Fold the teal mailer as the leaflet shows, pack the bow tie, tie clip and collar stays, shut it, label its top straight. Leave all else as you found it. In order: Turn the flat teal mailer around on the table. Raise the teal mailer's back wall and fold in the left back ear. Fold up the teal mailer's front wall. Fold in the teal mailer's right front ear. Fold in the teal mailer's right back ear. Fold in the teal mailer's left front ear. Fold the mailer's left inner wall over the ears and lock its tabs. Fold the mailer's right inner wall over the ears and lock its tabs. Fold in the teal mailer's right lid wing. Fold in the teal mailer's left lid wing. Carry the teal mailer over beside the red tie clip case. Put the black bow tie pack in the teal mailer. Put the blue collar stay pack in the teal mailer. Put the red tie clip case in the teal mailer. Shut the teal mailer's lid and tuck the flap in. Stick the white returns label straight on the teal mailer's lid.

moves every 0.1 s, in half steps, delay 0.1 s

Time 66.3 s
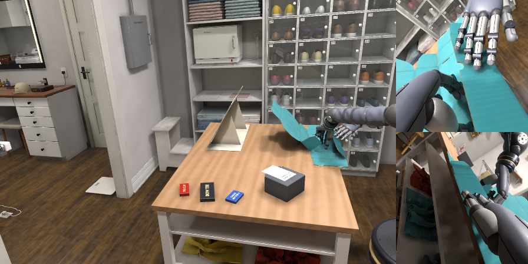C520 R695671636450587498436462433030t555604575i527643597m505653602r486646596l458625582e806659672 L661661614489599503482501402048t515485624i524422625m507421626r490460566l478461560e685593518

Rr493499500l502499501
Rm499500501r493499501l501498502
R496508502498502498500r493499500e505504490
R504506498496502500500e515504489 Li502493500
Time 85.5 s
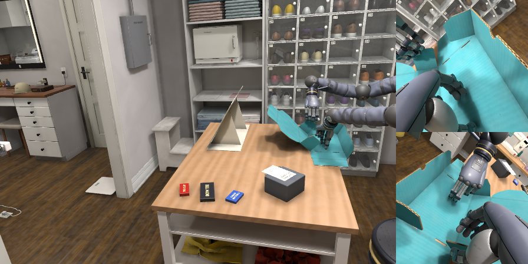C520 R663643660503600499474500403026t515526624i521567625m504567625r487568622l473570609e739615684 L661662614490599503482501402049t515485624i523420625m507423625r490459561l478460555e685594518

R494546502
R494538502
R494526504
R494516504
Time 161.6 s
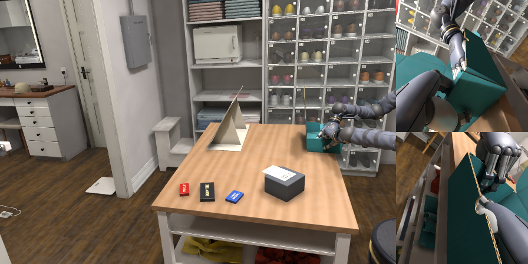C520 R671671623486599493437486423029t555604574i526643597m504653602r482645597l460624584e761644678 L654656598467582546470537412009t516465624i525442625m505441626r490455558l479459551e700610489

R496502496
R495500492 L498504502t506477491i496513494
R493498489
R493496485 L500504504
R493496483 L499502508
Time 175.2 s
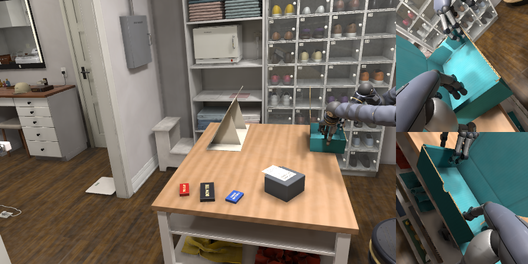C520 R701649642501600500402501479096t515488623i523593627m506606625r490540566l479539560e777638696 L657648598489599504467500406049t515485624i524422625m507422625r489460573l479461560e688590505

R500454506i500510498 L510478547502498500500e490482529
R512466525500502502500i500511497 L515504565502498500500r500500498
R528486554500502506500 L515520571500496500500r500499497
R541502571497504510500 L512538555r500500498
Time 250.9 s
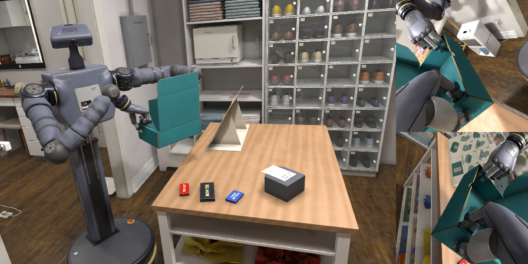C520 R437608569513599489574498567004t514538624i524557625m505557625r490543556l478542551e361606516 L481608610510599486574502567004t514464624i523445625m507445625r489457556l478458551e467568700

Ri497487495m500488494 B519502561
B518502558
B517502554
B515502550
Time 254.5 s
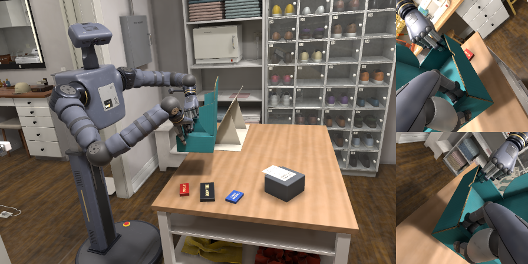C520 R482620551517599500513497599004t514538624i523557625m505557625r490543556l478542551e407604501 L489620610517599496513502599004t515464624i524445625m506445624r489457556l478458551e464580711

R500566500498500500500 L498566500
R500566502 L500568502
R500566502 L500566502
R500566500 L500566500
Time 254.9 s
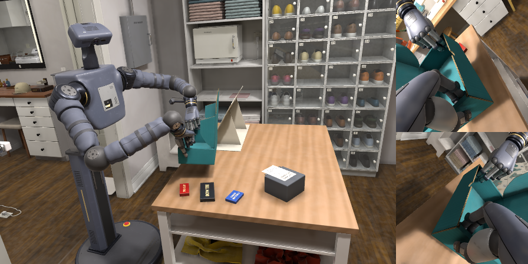C520 R482634550517599500513498599004t514539624i523557625m505557625r490543556l478542551e404609502 L489634610517599497512501599004t515464624i524445625m506445624r489457556l478458551e462585710

R498566500 L500566500
R498564500 L500564500e496516496
R500552500 L500550500
R500536500 L500536500
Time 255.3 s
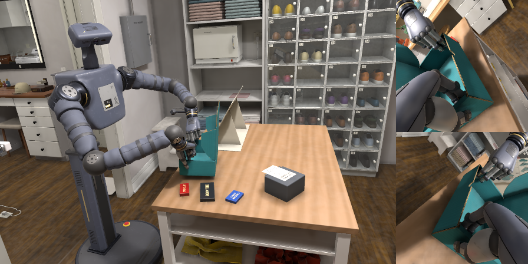C520 R482648550517599500513498599004t514539624i523557625m505557625r490543556l478542551e400614504 L489648610517599497512501599004t515464624i524445625m506445624r489457556l478458551e461590710

R500522500 L498524502
R500516500 L498516502
hold
hold
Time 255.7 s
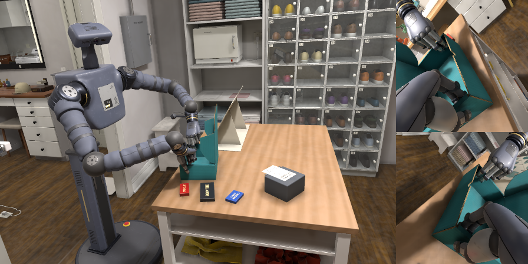C520 R482653550517599500513498599004t514539624i523557625m505557625r490543556l478542551e399616505 L489653610517598496512501599004t515464624i524445625m506445624r489457556l478458551e461592709

hold
Rt501513496i499493498m500493497 Lt502486496i499505498m499507497
Rt499500500i500499500m500499500 Lt500501500i500501500m500501500
R500498500500498500500t500499500i500502500m500501500 L502500502t500502500i500499500m500499500
R502496500t500498500i500503500m500503500 Lt500503500i500497500m500498500
Rt500497499i500504499m500504499 L502498502t500503500i500496500m500497500
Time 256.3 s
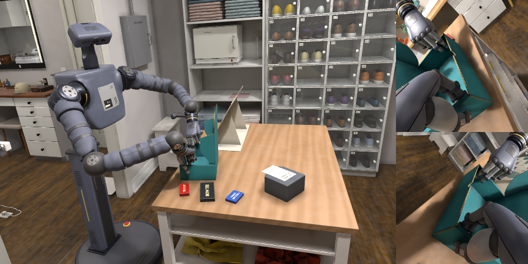C520 R482653550517598500512498599008t514536625i523559626m505559625r490543556l478542551e399616505 L489653610517598497512501599008t515466624i524443625m506443625r489457556l478458551e461592709

R502498502t500491500i500508500m500508500r500499502l500499501 Lt500507500i500492500m500492500r500501502l500501501
R502498502t501483500i500515500m500516500r500499504l501497503 L502496500t500509500i500489500m500487500r501504504l501502505
R500496500t501477500i500522500m500519500l501498505 L502494500498498500500t500507500m500490500r500501505l500501503
R500492500t501474500i500525500m500521501r500499506l500499503 L500484500r500501503l501502505
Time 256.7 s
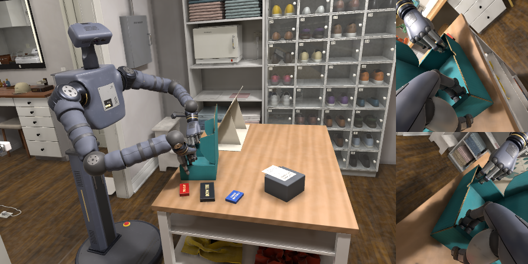C520 R482652551517598500512498599031t514525625i523570625m505571625r490542559l478540553e400616505 L489652610517598497512501599025t515473624i524434625m506433625r490459558l478459553e461592709

R500482500t501476500i500523500m501523500r500499505l500500502 L498472500r500499505l500500503
R500462502m501516500r500499505l500500502 L500454500
R500444498500500498500r500500502 L500442504500498500500l500500502
R495442482502506496500r500500502 L500446526496490498500r500500502
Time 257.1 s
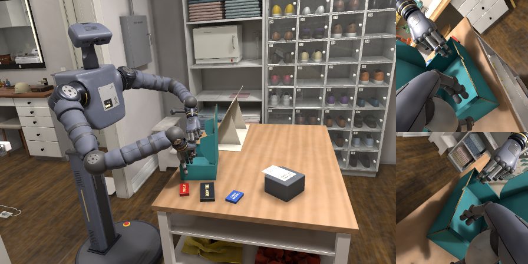C520 R482647551518598500512498599083t515498625i523596626m506596626r490540565l478539556e401615505 L489645610517598496511502599031t515476624i524430625m506430625r490459564l478460557e461590710

R491450461506516494500l501500502 L498460552490480495500
R485464437511526491500 L497472568486472493500l501500501
R484478425513536489500 L497482570487472491500r500501501
R495494431512542495500l500500501 L498488554490478493500
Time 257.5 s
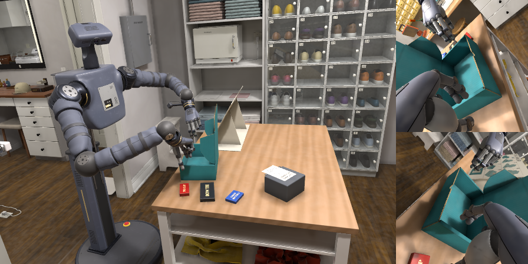C520 R481637541523597502526492596085t515497625i523597625m506597625r490541566l479539558e395613499 L489637622522597492495509599031t515476624i524430625m506430625r490459565l478460559e453583721

R512506451510546501500l500500501 L500494532494486496500l500501501
R529514468508548505500 L503500514
R536518479505548508500
R537520485505550510500
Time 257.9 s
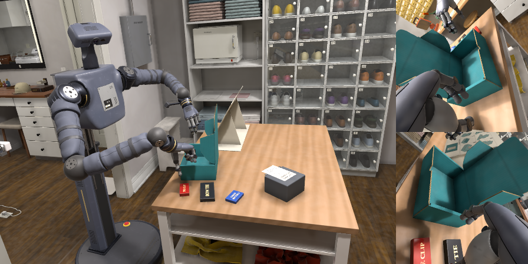C520 R484638531523597501557486581085t515497625i523597625m506597625r490541566l479539559e386614496 L489635628526596490487513598031t515476624i524430625m506430625r490460566l478461560e445578729

R535520485505550512500
R533518482505548512500
R535518483503548510500
R537518483503550510500
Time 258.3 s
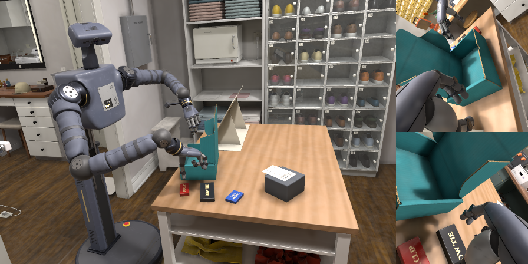C520 R491643527513599498584490554085t515497625i523597625m506597625r490541566l479539559e390616499 L489635628526596490487513598031t515476624i524430625m506430625r490460566l478461560e445578729

R537518483505550510500
R535518483505550510500
R533520482503548510500
R529516484503540508500
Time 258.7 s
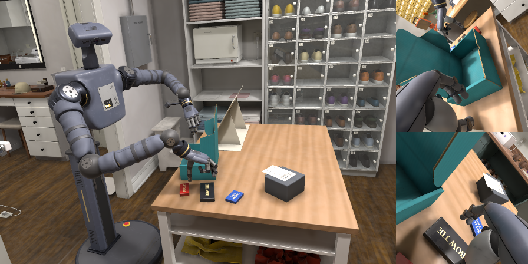C520 R499647523504600499598496519085t515497625i523597625m506597625r490541566l479539559e396618504 L489636628526596490487513598031t515476624i524430625m506430625r490460566l478461560e445578729

R523512490504530506500
R510506495502518504500
hold
hold
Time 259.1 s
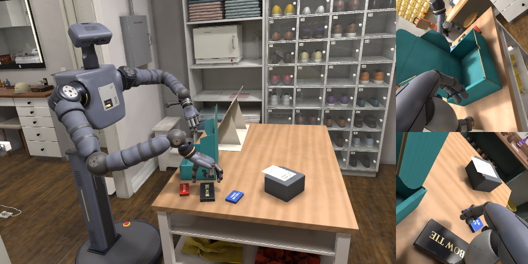C520 R503649521500600501600500499085t515497625i523597625m506597625r490541566l479539559e401618508 L490636628526596490487513598031t515476624i524430625m506430625r490460566l478461560e445578729

hold
hold
R500508498
R500518498
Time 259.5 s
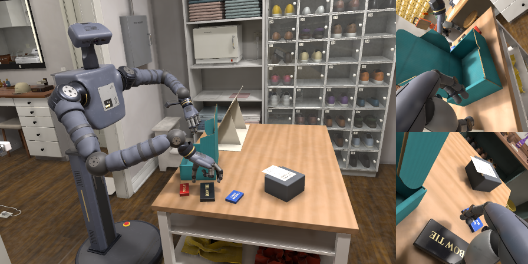C520 R502649521500600500600500500085t515497625i523597625m506597625r490541566l479539559e401618508 L489636628526596490487513598031t515476624i524430625m506430625r490460566l478461560e445578729

R500534498
R500544498
R500542498
R500532500
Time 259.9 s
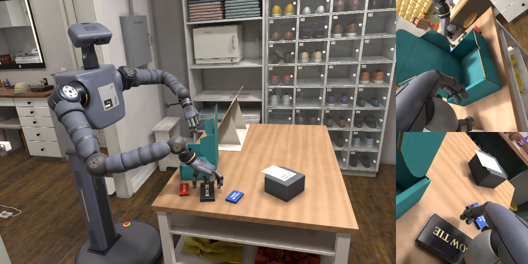C520 R502657520500600500600500500085t515497625i523597625m506597625r490541566l479539559e400620510 L489636628526596490487513598031t515476624i524430625m506430625r490460566l478461560e445578729

R500524500
R500516500
R500508500
hold
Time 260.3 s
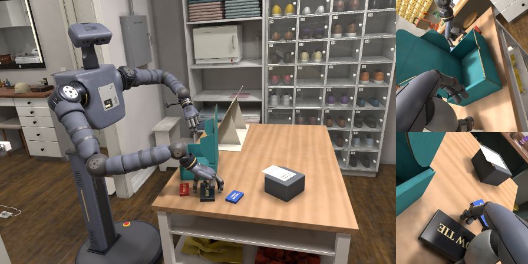C520 R503661520500600500600500500085t515497625i523597625m506597625r490541566l479539559e400621511 L489636628526596490487513598031t515476624i524430625m506430625r490460566l478461560e445578729

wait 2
Rt500504500i500495500m500495500
hold
Rt500504500m500495500
Rt500504500i501496500m500495500
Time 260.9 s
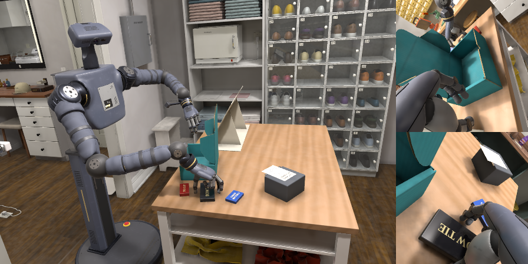C520 R503662520500600500600500500079t515500625i523593626m506593625r490541566l479539559e399621511 L489636628526596490487513598031t515476624i524430625m506430625r490460566l478461560e445578729

Rt500504500i501495500m500495500
Rt500504500m500495500
Rt500504500i500495500m500495500
Rt500504500i500495500m500495500
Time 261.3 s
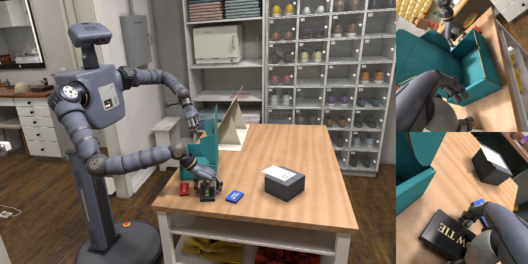C520 R503662520500600500600500500069t515504625i524588625m506587625r490541566l479539559e399621511 L489636628526596490487513598031t515476624i524430625m506430625r490460566l478461560e445578729

Rt500504500i500495500m500495500
Rt500504500i500495500m500495500
Rt500504500i500495500m500495500
Rt500504500i500495500m500495500
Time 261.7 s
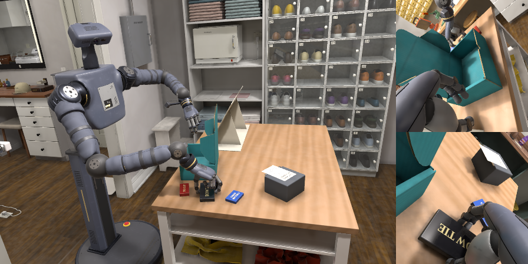C520 R503662520500600500600500500059t515508625i524582625m506582625r490541566l479539559e399621511 L489636628526596490487513598031t515476624i524430625m506430625r490460566l478461560e445578729

Rt499500500i499500500m500499500
Rt500505500i499499500m500498499r500500499
Rt500510500i499497500m500497499r500500497l500500498
Rt501513499i500495499m500495498l501500497
Rm500495499r500500497
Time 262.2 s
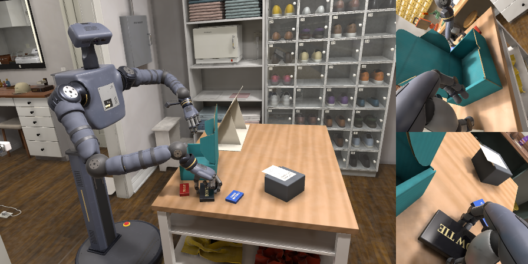C520 R503662520500600500600500500056t515510625i523581626m506580625r490541565l479539558e399621511 L489636628526596490487513598031t515476624i524430625m506430625r490460566l478461560e445578729

Rt500512499i500493499m500493499r500500497l501501497
Rr500500497
Rr500500497l500500498
Rr500500497l500500498
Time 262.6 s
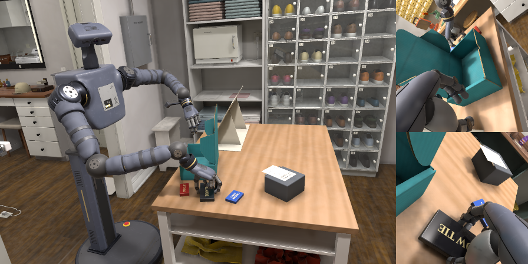C520 R503662520500600500600500500054t515511625i524580625m507579625r490540561l479540555e399621511 L489636628526596490487513598031t515476624i524430625m506430625r490460566l478461560e445578729

hold
Rr500501497l500501498
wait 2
R498492500t501511499r500501499l500501499
R498480500
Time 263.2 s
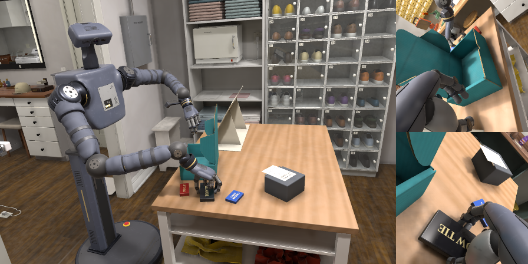C520 R503661520500600500600500500054t515511625i524580625m507579625r490541557l478541552e399621511 L489636628526596490487513598031t515476624i524430625m506430625r490460566l478461560e445578729

R500460500
R498444500t501512499i500495500r499501499
R488436499
R474434498498498500500
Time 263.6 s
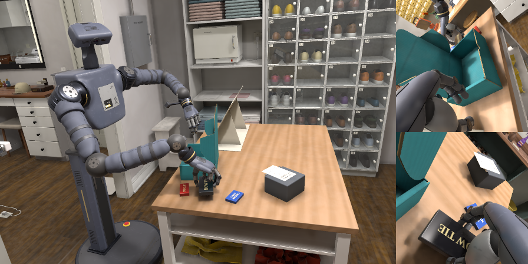C520 R502652520500600500600500500054t515510624i524580625m507579625r490542556l478542551e400619509 L489636628526596490487513598031t515476624i524430625m506430625r490460566l478461560e445578729

R446446496498494500500
R422460496500492500500
R411470503502492500500 L498498500
R417474516502492500500
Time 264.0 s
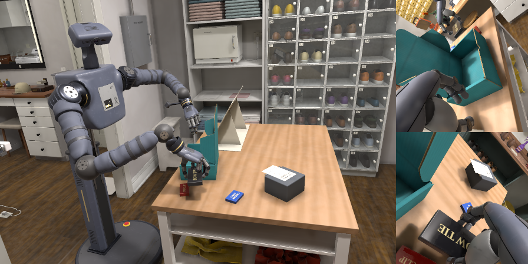C520 R489641520501600499600499504054t516510624i524580625m507579625r489542556l478542551e393618503 L489636628526596490487513598031t515476624i524430625m506430625r490460566l478461560e445578729

R429480537500492502500
R445486558500492502500
R462490579500492502500
R475494594502492502500
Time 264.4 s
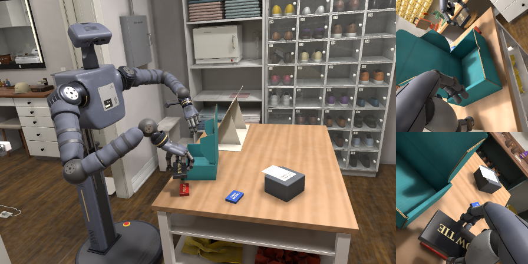C520 R475637529501600499600499510054t516510624i524580625m507579625r489542556l478542551e382620499 L489635628526596490487513598031t515476624i524430625m506430625r490460566l478461560e445578729

R489494597
R503496594500496500500
R523498590
R538500585
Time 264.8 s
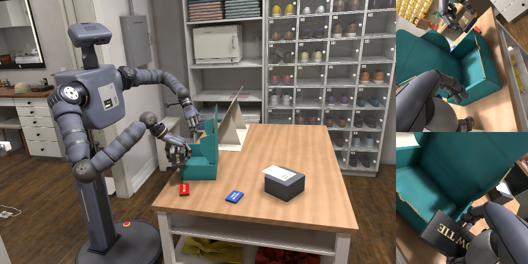C520 R474636550501600499599499513054t516510624i524580625m507579625r489542556l478542551e388624506 L489635628526596491487513598031t515476624i524430625m506430625r490460566l478461560e445578729

R548500582
R552502580
R552502578
R550504574
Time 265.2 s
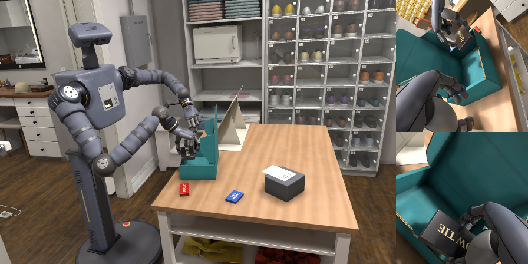C520 R485637568500600499599500513054t516510624i524580625m507579625r489542556l478542551e402625519 L489635628526596491487513598031t515476624i524430625m506430625r490460566l478461560e445578729

R542520555502504500500
R529540534500510500500
R519556513500514498500
R514564503500514498500
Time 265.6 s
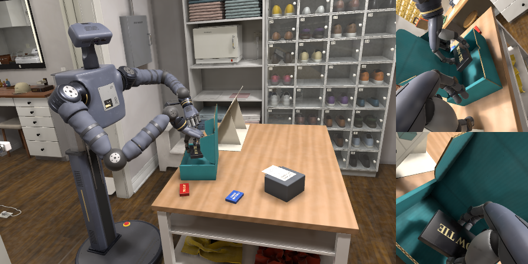C520 R493643578500600499600500509054t516510624i524580625m507579625r489542556l478542551e410625530 L489635628526596490487513598031t515476624i524430625m506430625r490460566l478461560e445578729

R510564497500514500500
R508558499500512500500
R506548498500508498500
R504536498500506498500
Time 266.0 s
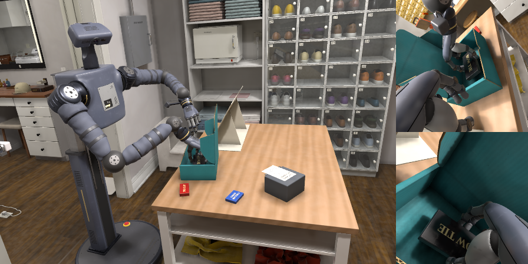C520 R495656578500600500600500499054t516510624i524580625m507579625r489542556l478542551e407628534 L489635628526596490487513598031t515476624i524430625m506430625r490460566l478461560e445578729

R502524498
R500514500
hold
R500502500
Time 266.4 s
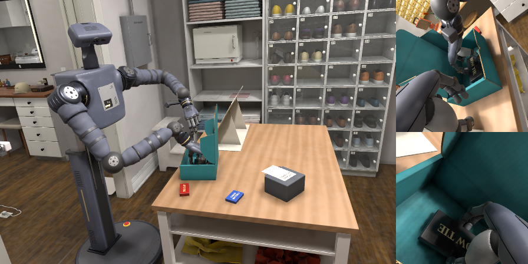C520 R496661578500600500600500497054t516510624i524580625m507579625r489542556l478542551e405630535 L489635628526596490487513598031t515476624i524430625m506430625r490460566l478461560e445578729

hold
hold
Rt501509499i499496499m499495499
Rt500503500i500499500m500498500
Rt500499500i500501500m500501500
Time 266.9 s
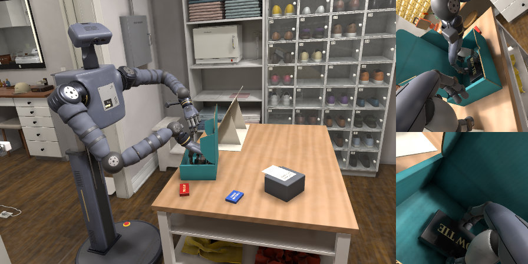C520 R496661578500600500600500497054t516510624i524580625m506579625r489542556l478542551e405630535 L489635628526596490487513598031t515476624i524430625m506430625r490460566l478461560e445578729

Rt500498500i500502500m500502500
Rt500497500i500503500m500504500
Rt500496500i500504500m500504500
Rt500496500i500506500m500506500r500499502l500499502
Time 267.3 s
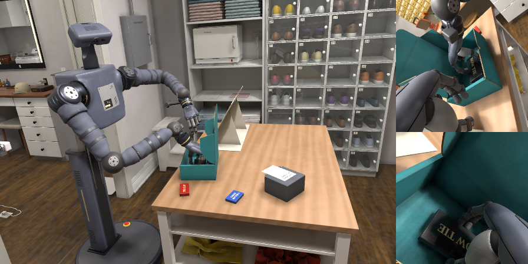C520 R496661578500600500600500497060t516507624i524582625m506582625r489542556l478542551e405630535 L489635628526596490487513598031t515476624i524430625m506430625r490460566l478461560e445578729

Rt499499500m500505500r500498506l501498505
Rr500500505l500499504
Rr500499503
Rr500500502l500500502
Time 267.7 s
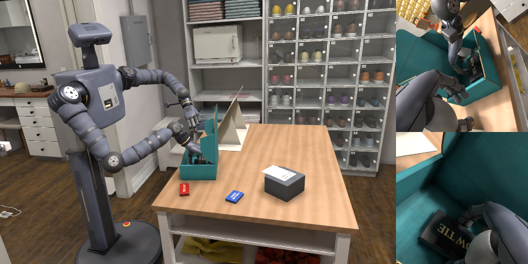C520 R496661578500600500600500497068t515505624i524588625m506588625r490541561l478540556e405630535 L489635628526596490487513598031t515476624i524430625m506430625r490460566l478461560e445578729

Rr500500502
Rr500500502
Rr500500502l501500502
Rr500500502
R498498500t500496500i500504500m500504500
R498490500t500495500i500506500m500506500r500500501l500499501
R498478500m500505500r500499501
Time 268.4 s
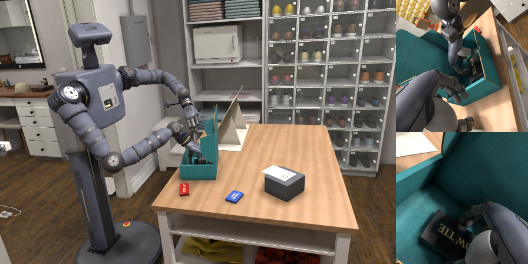C520 R495661578500600500600500497071t515504624i524590625m506590626r490541565l479540559e405630535 L489635628526596490487513598031t515476624i524430625m506430625r490460566l478461560e445578729

R496456502500494500500e513486485
R492436501500488500500
R488422499500484502500l501500500
R482418497500482502500
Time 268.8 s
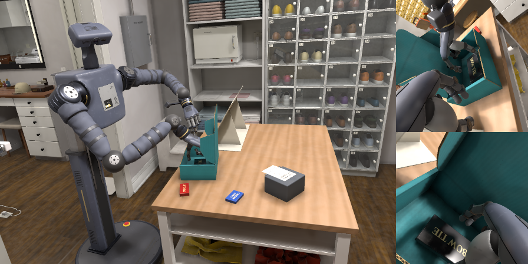C520 R494650578501600500600500503078t515501624i524593625m506593625r490540566l478539559e407628532 L489635628526596490487513598031t515476624i524430625m506430625r490460566l478461560e445578729

R471432480500488500500
R461452457502498500500e486488449
R449476432502506502500e463494435
R442492413500512502500e445502436
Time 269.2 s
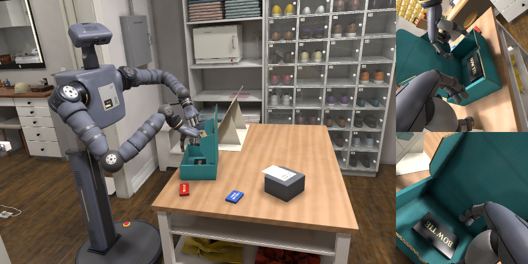C520 R487637572501600500600499509078t515500624i524593625m506593625r490540566l479539559e408624525 L489636628526596490487513598031t515476624i524430625m506430625r490460566l478461560e445578729

R441498409500516500500e434506439
R445498410500516500500
R457500406500518500500
R473504404500520502500
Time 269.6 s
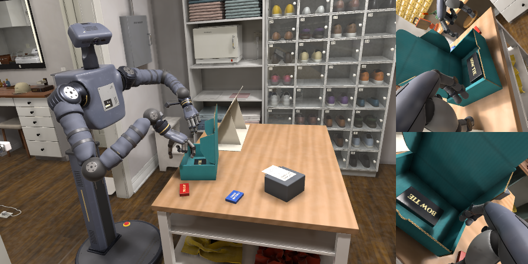C520 R475636552501600500600499497078t515500624i524593625m506593625r490540566l479539559e394625511 L489635628526596490487513598031t515476624i524430625m506430625r490460566l478461560e445578729

R496506401500524502500
R514506399500526500500
R529508406500528500500
R540510417498526500500
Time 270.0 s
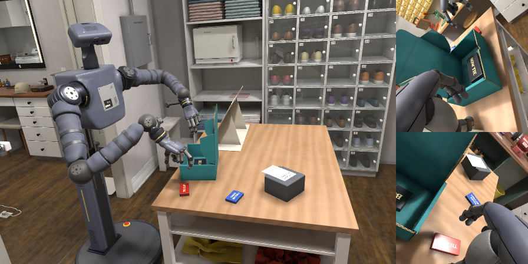C520 R475637530500600501598500479078t515500624i524593625m506593625r490540566l479539559e385623503 L489635628526596490487513598031t515476624i524430625m506430625r490460566l478461560e445578729

R555512434498524500500
R570514449500522500500
R583518466500520500500
R592520479498518500500
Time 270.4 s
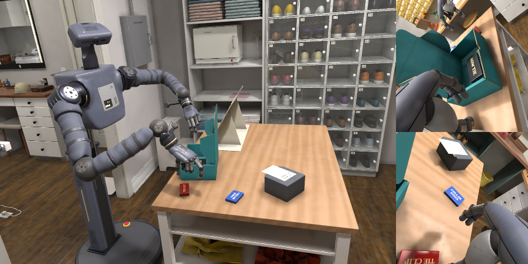C520 R488640517500600501593500462078t515500624i524593625m506593625r490540566l479539559e391621504 L489635628526596490487513598031t515476624i524430625m506430625r490460566l478461560e445578729

R597520485498518500500
R597518487498518498500
R597520487498516498500
R597520487498516498500e581452544
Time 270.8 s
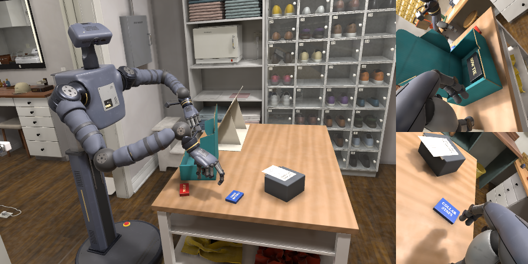C520 R508645513499600500587501450078t515500624i524594625m506593625r490540566l479539559e407616513 L489635628526596491487513598031t515476624i524430625m506430625r490460566l478461560e445578729

R591518487498516498500e579440542
R579514488498514498500e573438548
R557510494498510498500e557450544
R536506499498506498500
